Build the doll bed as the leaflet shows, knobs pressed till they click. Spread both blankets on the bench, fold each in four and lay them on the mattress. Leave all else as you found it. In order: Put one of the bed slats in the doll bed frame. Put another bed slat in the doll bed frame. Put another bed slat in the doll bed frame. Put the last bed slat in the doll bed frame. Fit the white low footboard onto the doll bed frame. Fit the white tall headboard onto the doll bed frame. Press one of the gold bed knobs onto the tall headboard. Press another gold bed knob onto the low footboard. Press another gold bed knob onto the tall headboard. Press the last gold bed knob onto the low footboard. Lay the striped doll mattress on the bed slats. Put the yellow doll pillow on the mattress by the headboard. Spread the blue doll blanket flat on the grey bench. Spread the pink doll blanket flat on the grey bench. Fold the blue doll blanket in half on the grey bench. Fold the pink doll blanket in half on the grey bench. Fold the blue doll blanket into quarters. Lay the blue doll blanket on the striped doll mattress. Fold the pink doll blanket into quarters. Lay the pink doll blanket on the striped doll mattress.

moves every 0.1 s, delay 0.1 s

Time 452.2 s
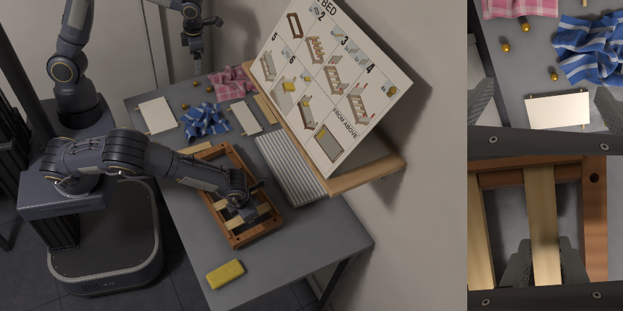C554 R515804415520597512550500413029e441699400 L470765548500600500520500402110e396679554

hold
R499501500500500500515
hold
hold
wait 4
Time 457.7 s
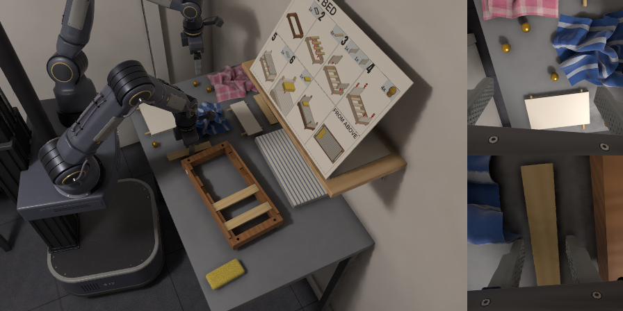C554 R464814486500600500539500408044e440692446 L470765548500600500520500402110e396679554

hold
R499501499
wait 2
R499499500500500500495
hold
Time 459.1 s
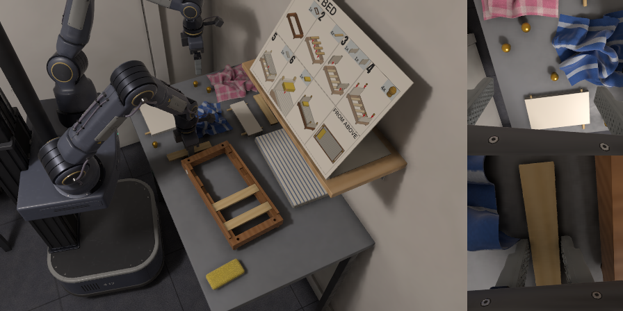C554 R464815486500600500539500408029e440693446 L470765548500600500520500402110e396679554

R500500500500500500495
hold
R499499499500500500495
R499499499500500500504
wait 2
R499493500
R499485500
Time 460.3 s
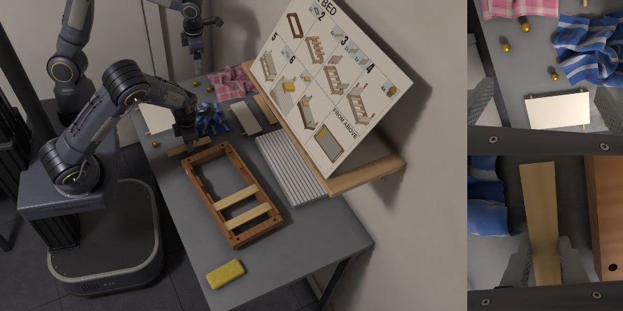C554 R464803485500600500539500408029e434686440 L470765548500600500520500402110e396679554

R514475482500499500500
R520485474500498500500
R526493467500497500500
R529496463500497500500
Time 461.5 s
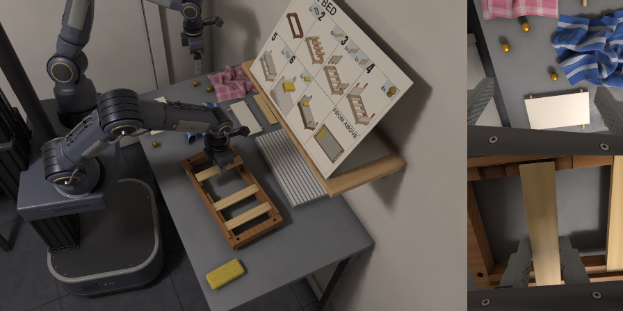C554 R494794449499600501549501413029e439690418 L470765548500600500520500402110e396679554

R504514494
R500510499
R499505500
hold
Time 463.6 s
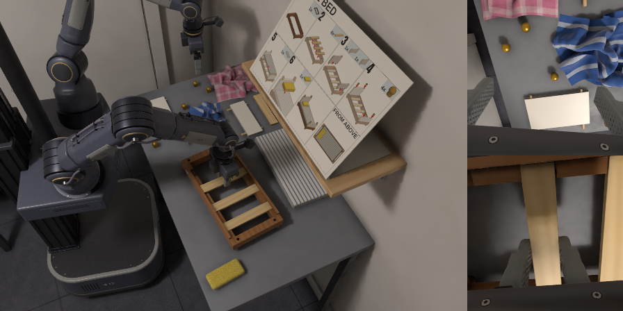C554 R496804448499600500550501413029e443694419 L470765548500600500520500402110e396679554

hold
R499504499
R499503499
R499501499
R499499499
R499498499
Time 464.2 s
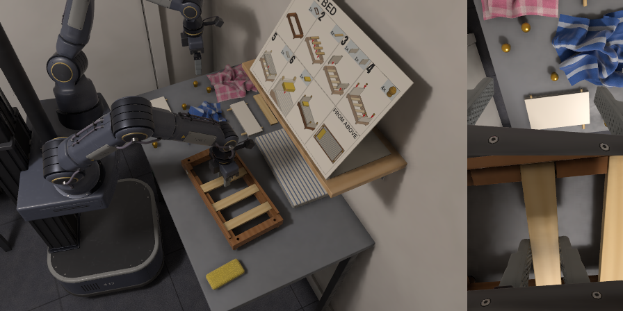C554 R496804448499600501550501413029e443694419 L470765548500600500520500402110e396679554

R499498499
R499499499
R499501499
R499502500
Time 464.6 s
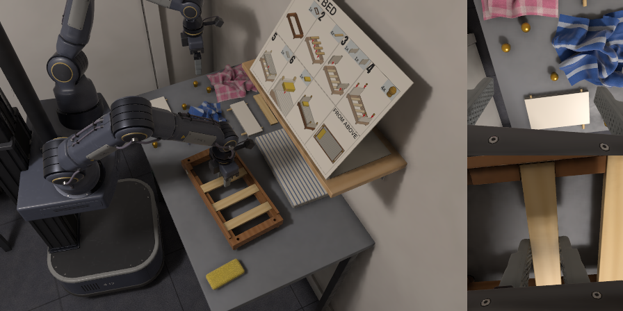C554 R496804447499600500550501413029e443694419 L470765548500600500520500402110e396679554

R499503500
R499503500
hold
hold
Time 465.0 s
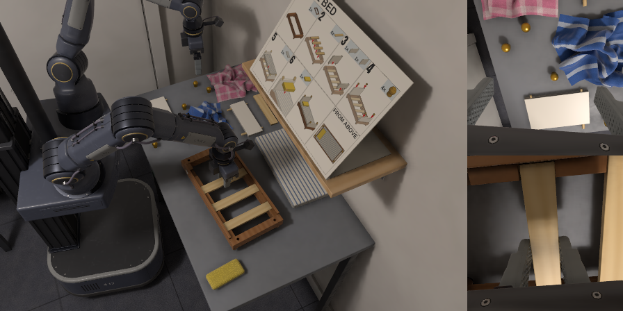C554 R496805447500600501550501413029e443694419 L470765548500600500520500402110e396679554

hold
R500501500500500500515
hold
hold
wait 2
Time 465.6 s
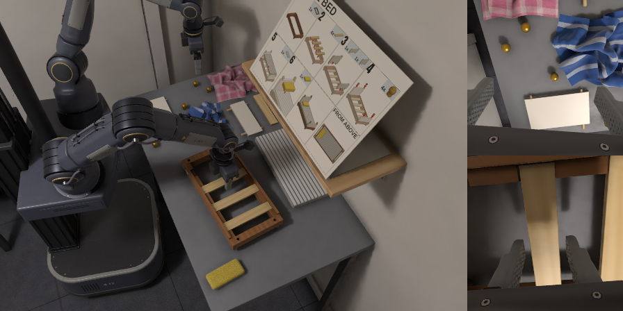C554 R496805447500600501550501413044e444695419 L470765548500600500520500402110e396679554

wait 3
R499492500
R499484500
R498471499500501500500
R497461497500503500500
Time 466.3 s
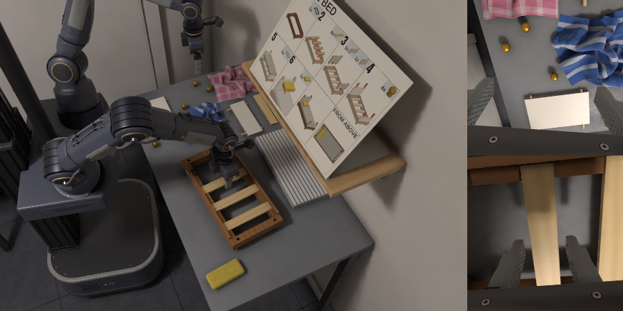C554 R496801447500600501550501413044e441692418 L470765548500600500520500402110e396679554

R496453495500507500500
R494452493500510500500
R493454491500512500500
R493457491500512500500
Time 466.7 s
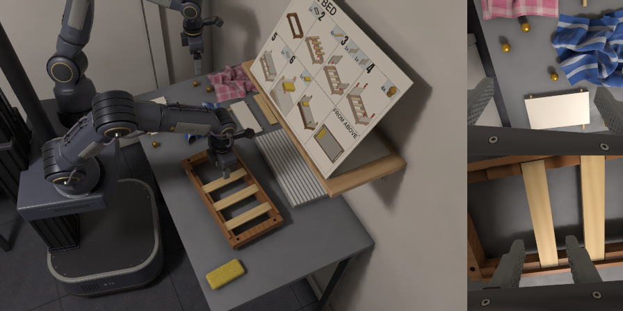C554 R494783445500600501540500408044e431684415 L470765548500600500520500402110e396679554

R495467492500510501500
R496478495500507501500
R498490497
hold
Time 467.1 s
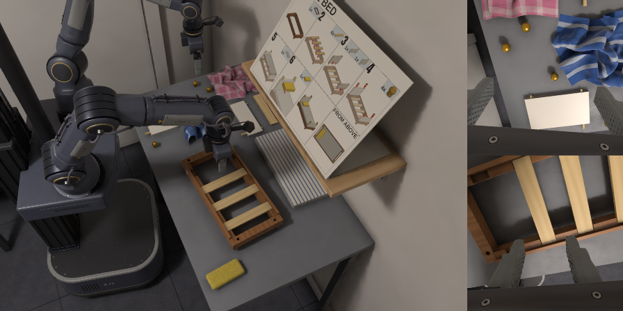C554 R493771442500600501528501404044e426681414 L470765548500600500520500402110e396679554

hold
R499500500
B500499500
B504492500
B510479500
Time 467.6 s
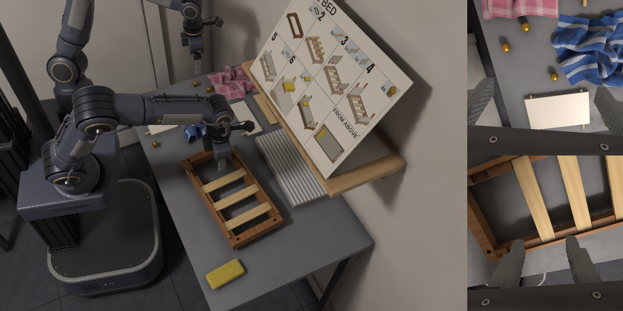C554 R493770442499600501528501404044e426681413 L470765548500600500520500402110e397679554

B517464500
R501501496500500500500 B521454500
B524449500
B524449501
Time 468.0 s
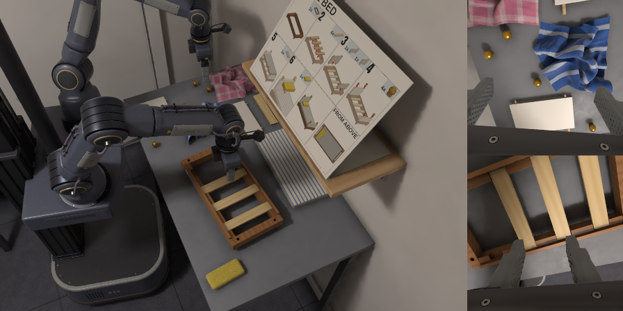C554 R503771428500600500528500404044e438681398 L480765534500600500520500402110e408679538

R499499501 B521456501
B516466500
B509480500
hold
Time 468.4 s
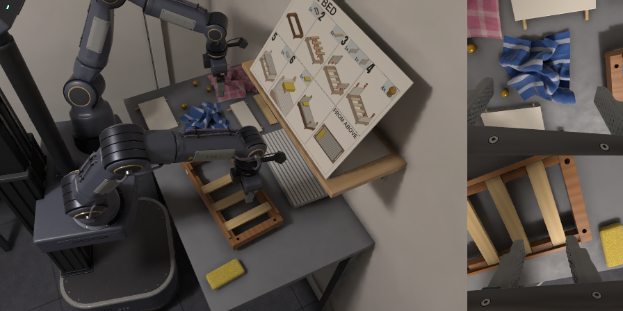C554 R514771414499600501528501404044e446681387 L490765520500600500520500402110e416679527

hold
hold
hold
hold
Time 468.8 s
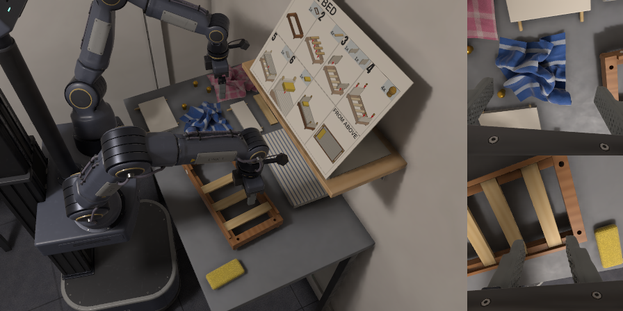C554 R514770413500600500529500404044e447681385 L491765520500600500520500402110e417679525

hold
hold
hold
L501501501500502500500
L504503503500505500493
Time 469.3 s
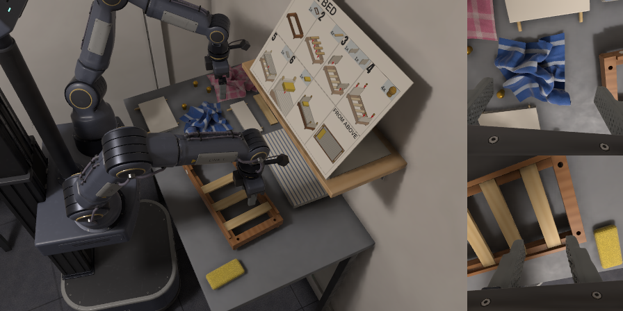C554 R514771413500600500528500404044e447681385 L491765519500600500520500402110e418679525

L509506506500510500500
L513508508500515500487
L516510509500517500500
L517510510500518500486
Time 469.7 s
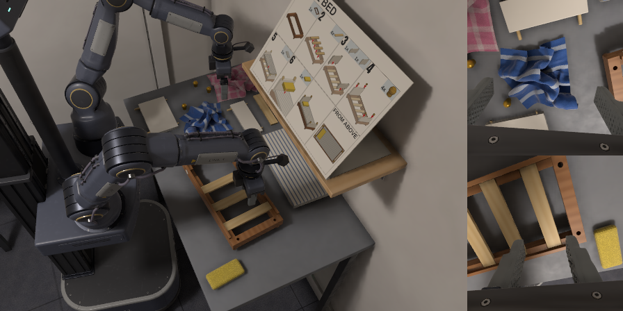C554 R514771413500600500528500404044e447681385 L496768522500600500503500400098e423683527

L516510509500518499500
L516511510500518499494
L517511510500518499500
L518510510500518500494
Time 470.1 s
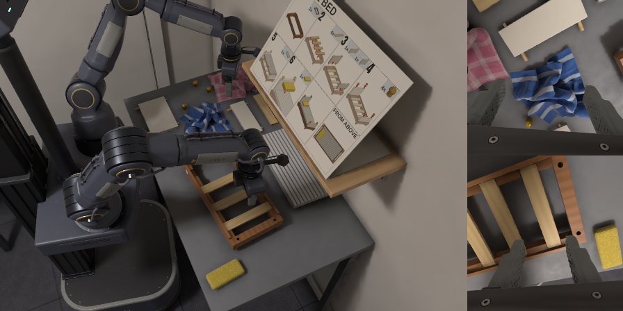C554 R514770413500600500528500404044e447681385 L503773526500600500478500402084e430688529

L517510510500518500500
L516510509500518500494
L516511509500518499500
L517511509500518499494
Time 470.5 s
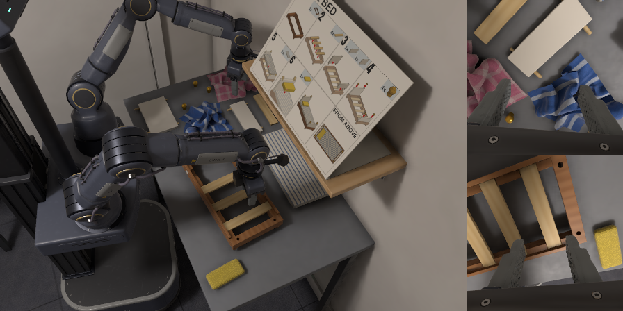C554 R514771413500600500528500404044e447681385 L509777529499600500456499410072e435693531

L518512509500518499500
L520514509500518500494
L521516507501517500500
L522517506501518499494
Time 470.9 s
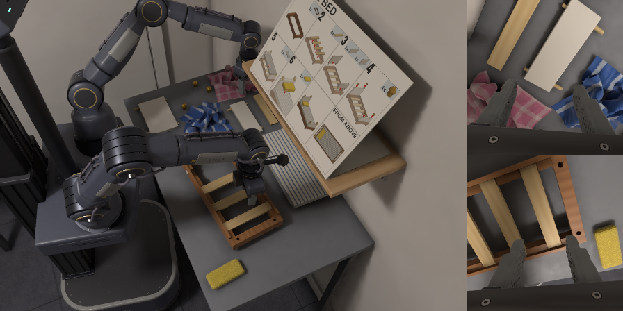C554 R514771413500600500528500404044e447681385 L518783534500600500432499426060e444703533

L522518506500518499500
L522519506500518500494
L522518506500517500500
L521516505500516499500
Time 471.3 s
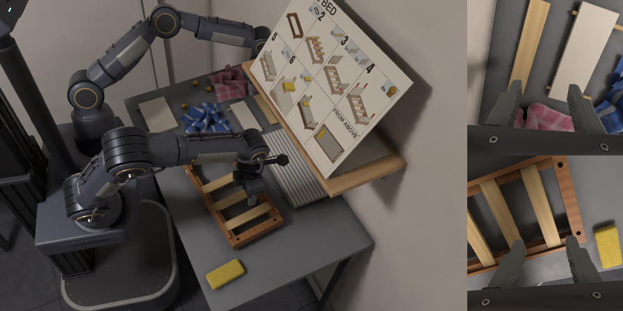C554 R514770413500600500528500404044e447681385 L527790536500600500418500443048e450712533

L515512505500512499500
L509508503500508499500
L504503501500504500500
L501501500500502500497
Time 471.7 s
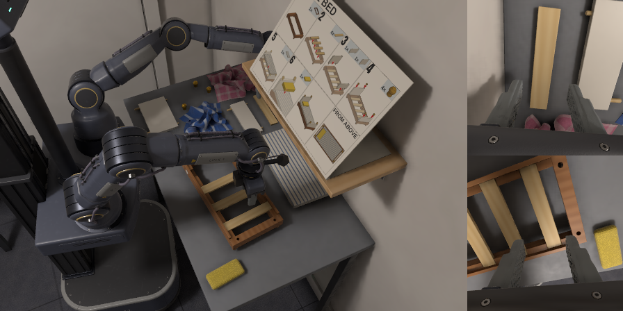C554 R514771413500600500528500404044e447681385 L534795538500600500408500460048e457722531

hold
hold
hold
hold
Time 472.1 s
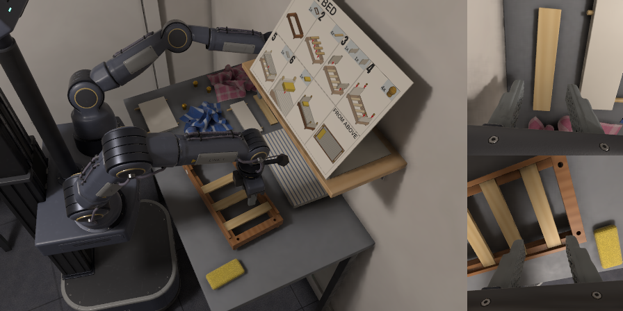C554 R514771413500600500528500404044e447681385 L534796538500600500408500461045e457723531

hold
hold
hold
L498498499
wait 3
L499505499501500499500
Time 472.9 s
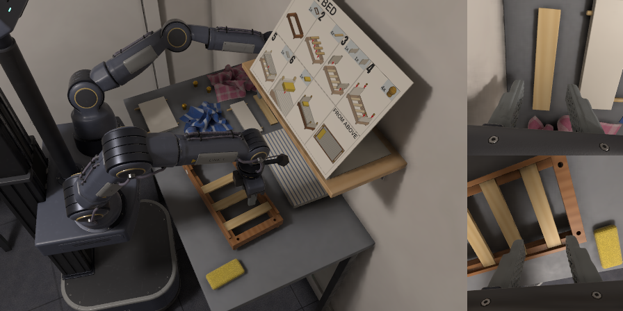C554 R514771413500600500528500404044e447681385 L534795538500600500408500461045e457722531

L499511499
L499520499501500498500
L500527499
L500528498500500498500
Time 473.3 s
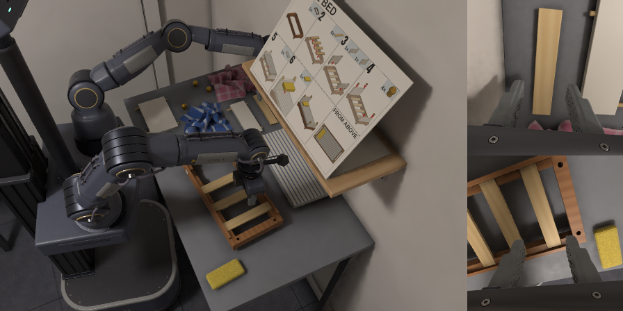C554 R514771413500600500528500404044e447681385 L534800538501600501408502461045e457723531

L500525499
L499521500
L499519500
L499513500
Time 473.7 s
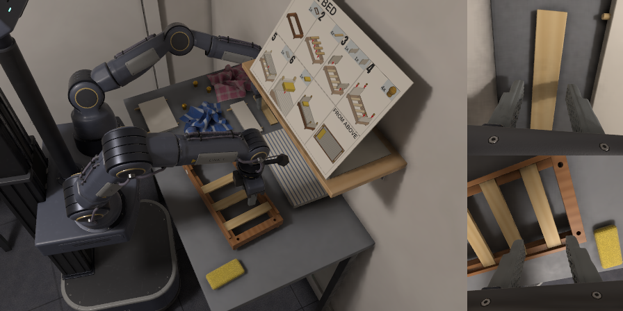C554 R514771413500600500528500404044e447681385 L534812537503600501408503461045e458728532

L499508499
L499503500
hold
hold
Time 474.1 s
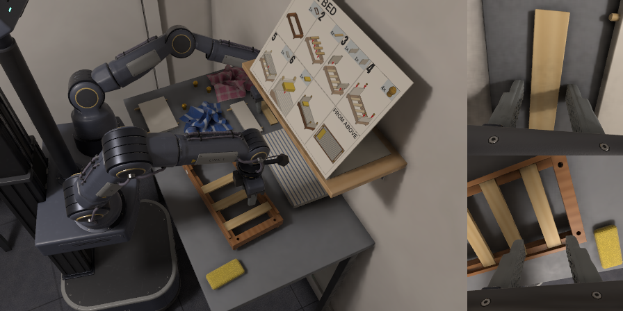C554 R514771413500600500528500404044e447681385 L534815537503600501408503461046e459729532

L499499500501500500495
hold
L499499499500500499495
L499499500500500499495
L499499500500500500500
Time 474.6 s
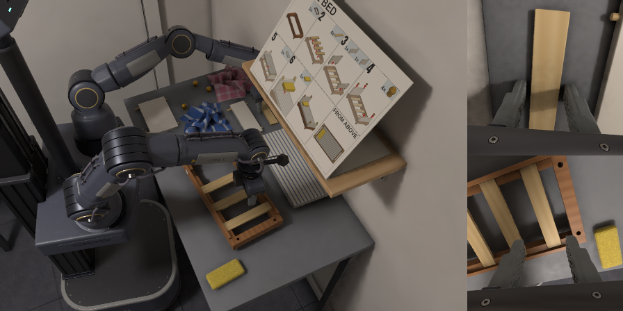C554 R514771413500600500528500404044e447681385 L534815537503600502408504460040e459729532

L499499500500500500495
hold
L499499500500500500495
L499499500
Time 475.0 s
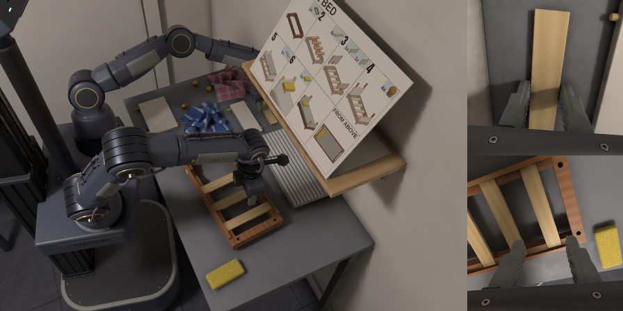C554 R514771413500600500528500404044e447681385 L534815537503600501408504460030e459729532

L499499500500500500495
hold
L499499500500500500495
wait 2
L498495499
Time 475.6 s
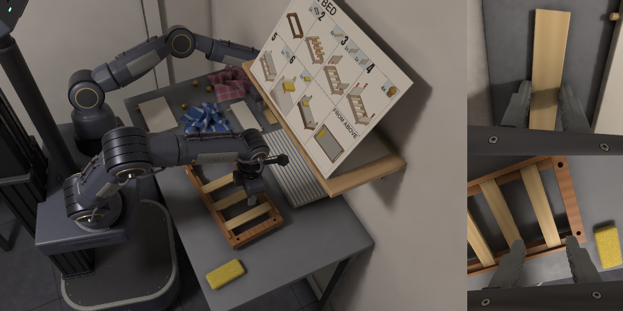C554 R514771413500600500528500404044e447681385 L534815537503600501408503460029e459729532

L496489499
L493479498
L489472496500498500500
L482467492500496501500
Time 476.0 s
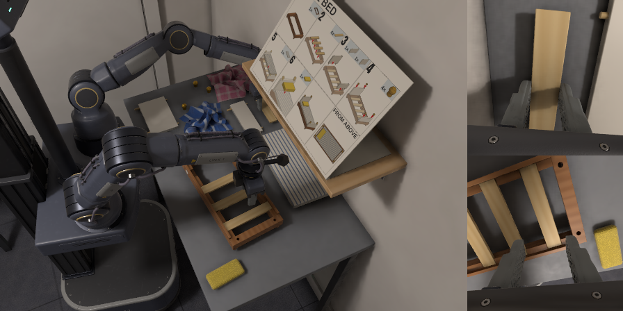C554 R514771413500600500528500404044e447681385 L533810537503600501408504460029e457725532

L474467488499494502500
L469468484499493502500
L467471481499491502500
L471478479499488502500
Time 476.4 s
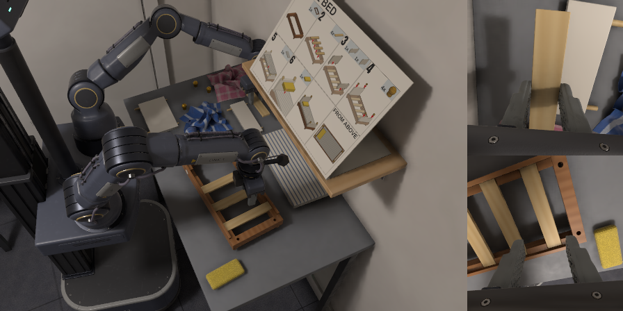C554 R514771413500600500528500404044e447681385 L522797531502600501412502452029e450711533

L475484477499486501500
L481491476499484501500
L484495476500483500500
L486498476500482500500
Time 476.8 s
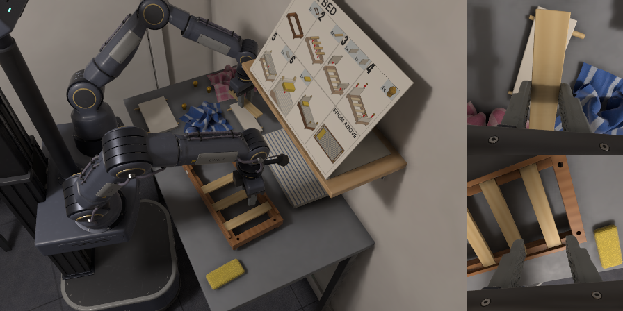C554 R514771413500600500528500404044e447681385 L513791522500600500424500435029e443700530

L487498476500482500500
L487498476500482500500
L487498476500483500500
L487498476499483500500
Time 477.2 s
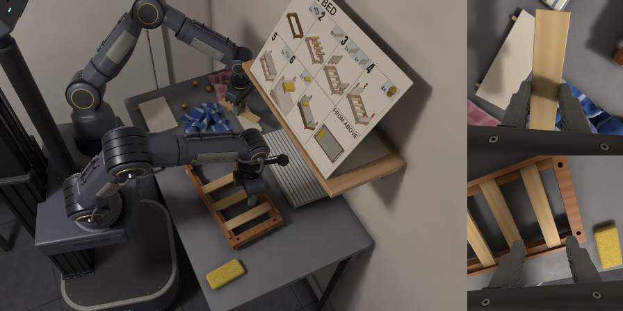C554 R514771413500600500528500404044e447681385 L508791512500600501443501418029e440695525

L487498476499482500500
L487498476500482500500
L486498475500482501500
L487498475500482500500
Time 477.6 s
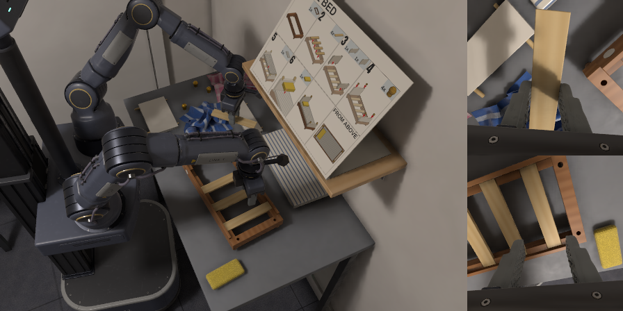C554 R514771413500600500528500404044e447681385 L503790501500600500468500405029e438690518

L487498476500482500500e496494489
L487498477500482500500
L487498476500482500500
L487498476500483500500
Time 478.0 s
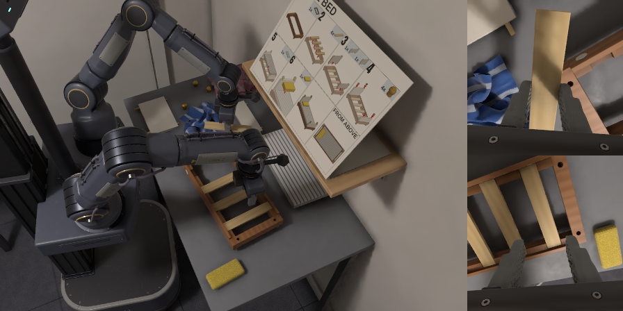C554 R514771413500600500528500404044e447681385 L498790491500600500494500400029e436687512

L486498476500483500500
L486499477500482500500
L487499476500482500500
L487501474499482500500
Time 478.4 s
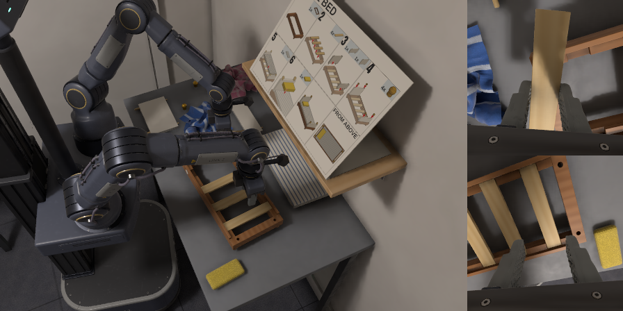C554 R514771413500600500528500404044e447681385 L493789480500600500519500402029e434685506

L487504472499483500500
L487509470500483500500
L488512470500484500500
L490515477500487500500
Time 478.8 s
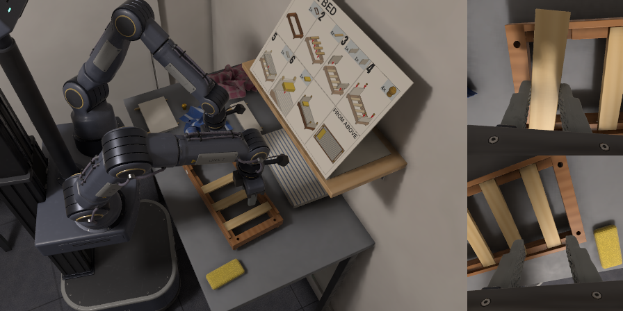C554 R514771413500600500528500404044e447681385 L488793468500600500542500409029e434684497

L493517484500492500500
L496516493500496500500
L498511498
L499505500
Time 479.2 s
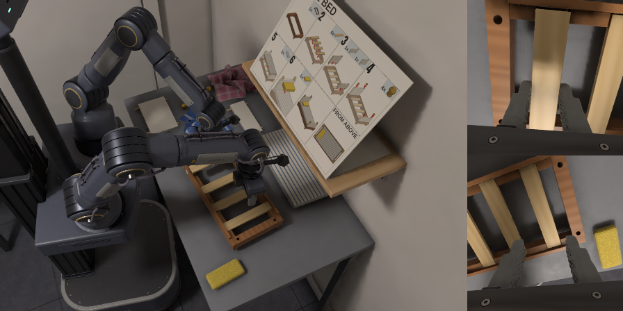C554 R514771413500600500528500404044e447681385 L486799464500600500549500413029e437687492

hold
hold
L499500501
L500501501
L500502502
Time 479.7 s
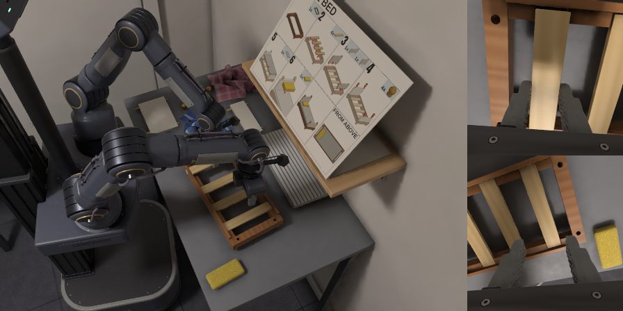C554 R514771413500600500528500404044e447681385 L486800464500600500549500413029e437687492

L500503501
L499505501
L499507500
L499509500
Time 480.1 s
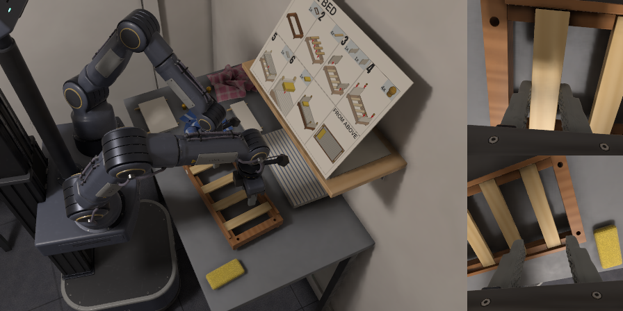C554 R514771413500600500528500404044e447681385 L487802464499600500549500413029e438688492

L499508500
L499507501
L499508501
hold
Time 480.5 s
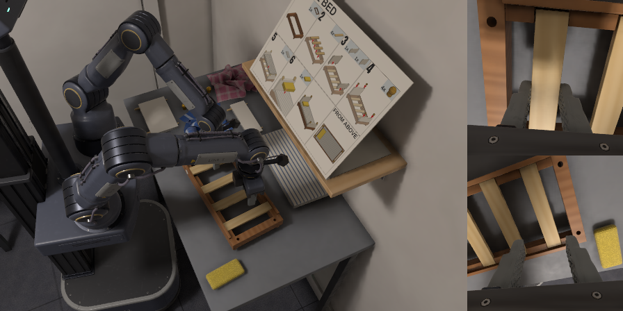C554 R514770413500600500528500404044e447681385 L487803464500600500549500413030e439688491

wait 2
L499505501
L499503501
L499501501500500500504
L499499501
hold
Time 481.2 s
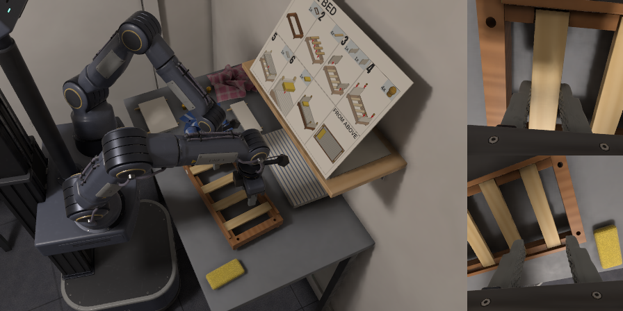C554 R514771413500600500528500404044e448682385 L487803464500600500549500413029e439689491

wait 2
L499501500
L499502500
L499503500
hold
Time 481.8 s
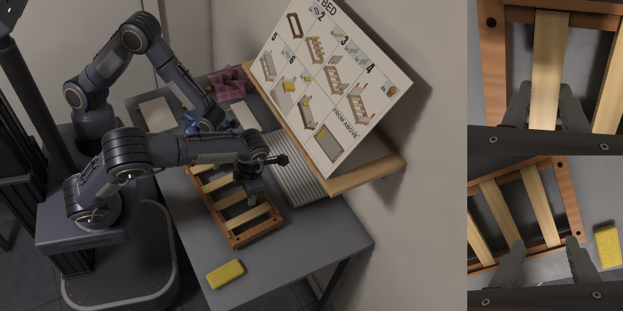C554 R514770413500600500528500404044e447681385 L487804464500600500549500413029e439689491

L499502501
hold
hold
hold
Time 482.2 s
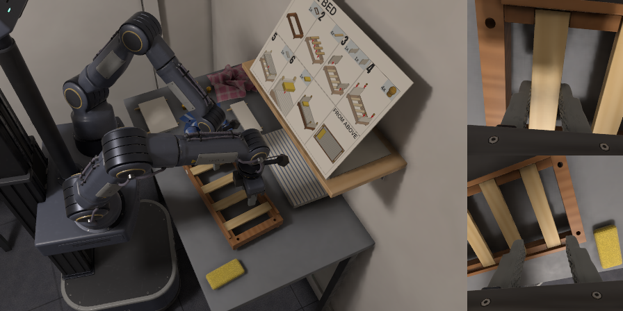C554 R514771413500600500528500404044e447681385 L487804464500600500549500413029e439689491

L499501500500500500515
hold
hold
L499500501499500501500
hold
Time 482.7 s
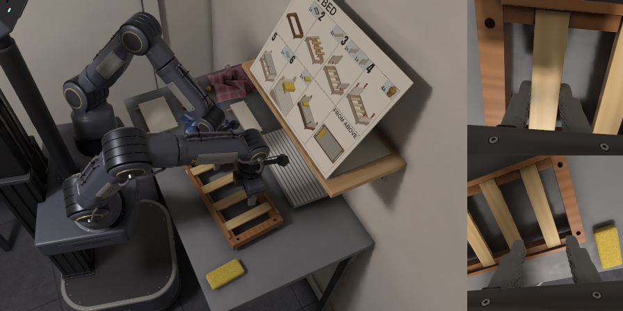C554 R514771413500600500528500404044e447681385 L487805464501600501549500413030e439689490

hold
hold
hold
L499492500
L499483500
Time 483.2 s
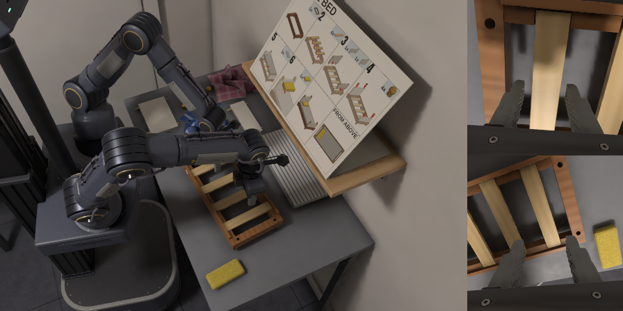C554 R514771413500600500528500404044e447681385 L487805464500600500549500413044e440689491

L499470502500501499500
L498462505500503500500
L497456508500507500500
L497457511500509500500
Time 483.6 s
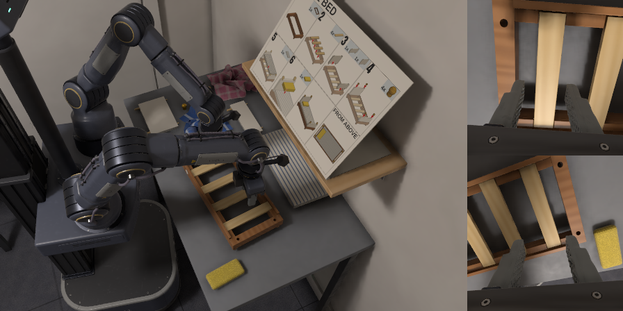C554 R514771413500600500528500404044e447681385 L486790466500600500545500411044e432683496

L497467511500509500500
L497479508500506500500
L498490504
L499496502500501500500
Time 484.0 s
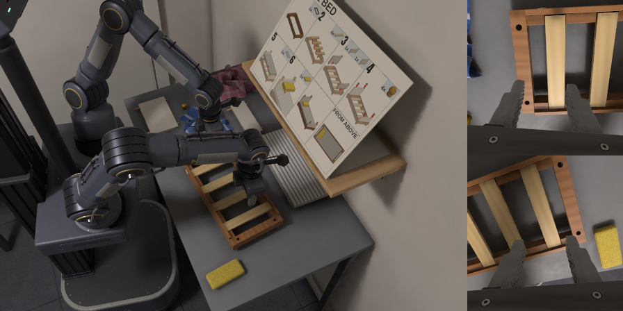C554 R514771413500600500528500404044e447681385 L486780469501600500537500407044e427679501

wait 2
L499499500
hold
L500499502500502500500
L501500506500504500500
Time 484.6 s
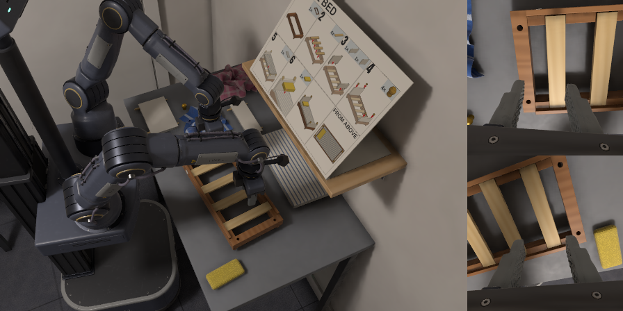C554 R514771413500600500528500404044e447681385 L486780469500600500537500407044e427679501

L504501512500507500504
L507501519500511500500
L510501524500515500507
L510501526500516500500
